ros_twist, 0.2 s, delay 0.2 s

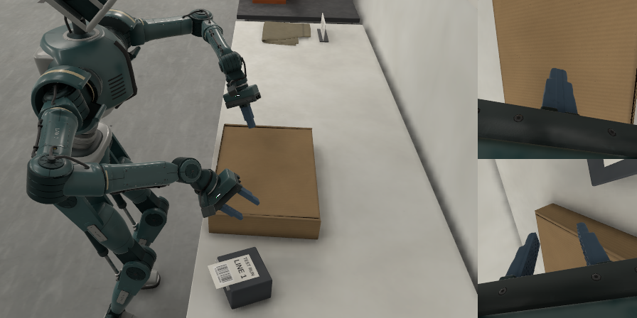R 526 -348 986, 71 16 -69, -66 -19 -72, 52. L 520 50 986, 36 -34 -87, -86 24 -45, 0. Base. Camera 556 -1205 1811, -5 79 -61, 100 7 1

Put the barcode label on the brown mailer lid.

right_twist: {linear: {x: -0.058, y: -0.106, z: -0.012}, angular: {x: 0.04, y: -0.09, z: -0.30}}
right_gripper: {position: 0.049}
left_twist: {linear: {x: 0.000, y: 0.000, z: 0.000}, angular: {x: 0.00, y: 0.00, z: 0.00}}
left_gripper: {position: 0.000}
cmd_vel: {linear: {x: 0.000, y: 0.000}, angular: {z: 0.00}}
